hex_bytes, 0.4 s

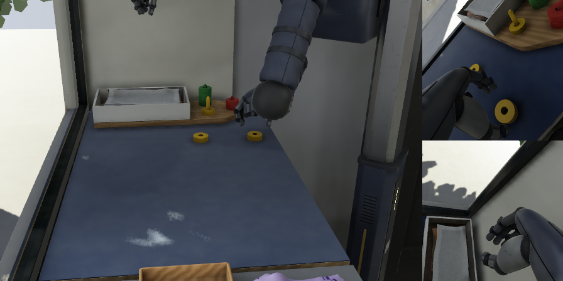R -202 250 1588, 0 100 0, -90 0 44, 20, tips 15 29 124, 21 64 125, 4 65 125, -13 65 121, -28 66 109. L 140 554 1417, 0 100 0, 98 0 -19, 64, tips 15 -7 125, 24 -87 126, 7 -86 125, -10 -40 66, -22 -39 60. Base. Camera 1544, 0 40 92, 100 -1 0

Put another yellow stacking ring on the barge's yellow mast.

800800800800800800CAE8008008008008008008008008008008008008008008007F680682A80080080054C800800800800800800800800800800800800800800800800800800
